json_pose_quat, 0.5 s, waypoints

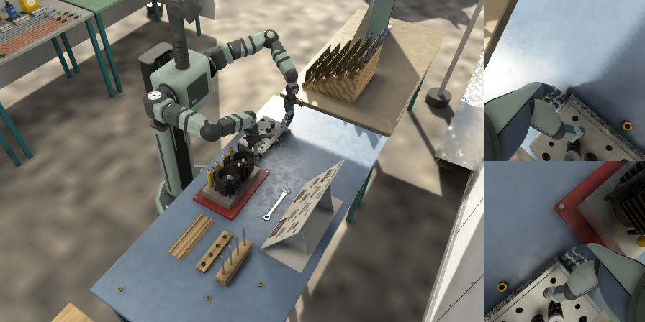R 433 78 48, 2 74 -67, -1 -67 -74, 58, tips 12 4 105, 18 75 105, 3 75 105, -11 75 102. L 440 310 49, -3 -74 -67, -2 -67 74, 58, tips 13 -4 104, 18 -75 105, 4 -75 105, -10 -75 102. Base. Camera 1120 -1075 1428, -39 55 -74, 83 56 -1
{"right": {"position": [0.433, 0.078, 0.048], "rotation": [0.407, -0.913, 0.010, -0.008], "gripper": 0.058, "thumb": [0.012, 0.004, 0.105], "index": [0.018, 0.075, 0.105], "middle": [0.003, 0.075, 0.105], "ring": [-0.011, 0.075, 0.102]}, "left": {"position": [0.440, 0.310, 0.049], "rotation": [0.407, 0.913, -0.016, -0.011], "gripper": 0.058, "thumb": [0.013, -0.004, 0.104], "index": [0.018, -0.075, 0.105], "middle": [0.004, -0.075, 0.105], "ring": [-0.010, -0.075, 0.102]}, "base": [0.000, 0.000, 0.000]}

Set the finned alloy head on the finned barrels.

{"right": {"position": [0.432, 0.101, 0.041], "rotation": [0.406, -0.914, 0.011, -0.007], "gripper": 0.048, "index": [0.018, 0.074, 0.106], "ring": [-0.010, 0.075, 0.102]}, "left": {"position": [0.438, 0.289, 0.043], "rotation": [0.408, 0.913, -0.018, -0.006], "gripper": 0.048, "index": [0.018, -0.074, 0.105], "middle": [0.003, -0.075, 0.105]}}
